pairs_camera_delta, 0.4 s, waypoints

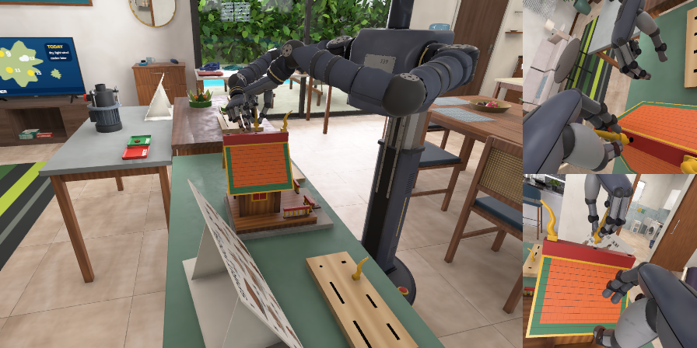R -52 -171 1117, 28 96 2, -23 9 -97, 38, tips 15 20 124, 24 73 126, 6 73 125, -10 40 66, -22 39 60. L -16 -172 954, -13 95 28, 84 25 -48, 5, tips 16 -35 124, 24 -56 125, 6 -54 126, -10 -43 56, -22 -42 51. Base. Camera 632, 1 -90 -44

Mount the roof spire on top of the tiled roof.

R: position x=+0 y=+0 z=+0 rotation rx=+0.3 ry=-0.4 rz=+0.4 grip=+1 thumb thumb_x=+0 thumb_y=-1 thumb_z=+0 index index_x=+0 index_y=-1 index_z=+0 ring ring_x=+0 ring_y=+0 ring_z=+0 little little_x=+0 little_y=+0 little_z=+0 | L: position x=+0 y=+3 z=+0 rotation rx=+3.7 ry=+0.1 rz=+2.8 grip=-5 thumb thumb_x=-1 thumb_y=-12 thumb_z=-4 index index_x=-1 index_y=+5 index_z=-2 middle middle_x=+0 middle_y=+10 middle_z=-6 ring ring_x=+0 ring_y=+0 ring_z=+0 little little_x=+0 little_y=+0 little_z=+0 | base forward=+0 left=+0 turn_left=+0.0
